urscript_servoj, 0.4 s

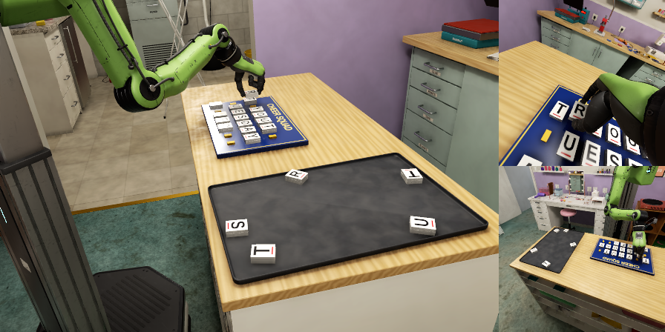R joints 4 16 105 -73 48, 521 -268 948, 16 19 -97, 77 -64 0, 21, tips 16 22 124, 16 71 126, 7 45 63, -10 44 56. Torso joints 849. Base. Camera -409 -1036 1344, 67 57 -48, 62 -78 -7
servoj([0.0691, 0.2782, 1.8411, -1.2732, 0.8462])
rq_move(198)
set_thumb([0.016, 0.022, 0.124])
set_index([0.016, 0.071, 0.126])
set_middle([0.007, 0.045, 0.063])
set_ring([-0.010, 0.044, 0.056])
set_torso([0.849])
set_base([0.000, 0.000, 0.0000])

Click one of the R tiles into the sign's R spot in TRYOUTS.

servoj([0.0631, 0.2791, 1.8320, -1.2575, 0.8488])
rq_move(239)
set_thumb([0.017, 0.039, 0.120])
set_index([0.017, 0.054, 0.121])
set_base([0.000, 0.000, -0.0028])
